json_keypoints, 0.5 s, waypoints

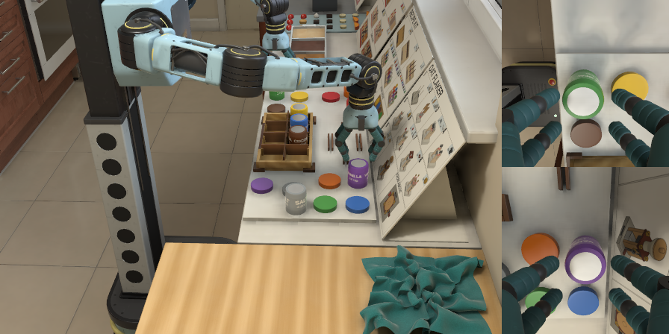R 575 -202 867, 0 0 -100, 100 0 0, 47, tips 18 -32 131, 19 32 131, -19 32 131, -19 -32 131. L 339 301 865, 0 -1 -100, 100 -1 0, 48, tips 19 32 130, 19 -32 131, -19 -32 131, -19 32 131. Base. Camera 480 -1524 1673, -11 84 -54, 99 10 -5
{"right": {"points": [574.7, -202.3, 986.8, 541.5, -201.6, 866.7, 609.0, -202.0, 866.9], "thumb": [18.2, -32.0, 131.3], "index": [18.6, 31.7, 130.5], "middle": [-18.6, 31.9, 130.7], "ring": [-18.6, -31.6, 130.8]}, "left": {"points": [338.3, 301.2, 985.3, 372.5, 300.3, 865.5, 305.0, 300.9, 865.2], "thumb": [18.6, 32.0, 130.5], "index": [18.6, -31.7, 130.9], "middle": [-18.6, -31.8, 130.6], "ring": [-18.6, 32.0, 130.9]}, "base": [0.0, 0.0, 0.000]}

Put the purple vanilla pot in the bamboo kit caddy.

{"right": {"points": [574.5, -202.2, 987.0, 541.1, -201.6, 866.9, 609.0, -201.9, 867.1], "index": [18.6, 32.0, 130.6], "middle": [-18.6, 32.2, 130.7], "ring": [-18.6, -31.9, 130.8]}, "left": {"points": [335.6, 299.5, 951.4, 370.4, 300.0, 831.6, 302.3, 300.0, 831.2], "thumb": [18.5, 31.9, 130.5], "middle": [-18.6, -32.5, 130.6]}, "base": [-0.1, 0.1, 0.000]}
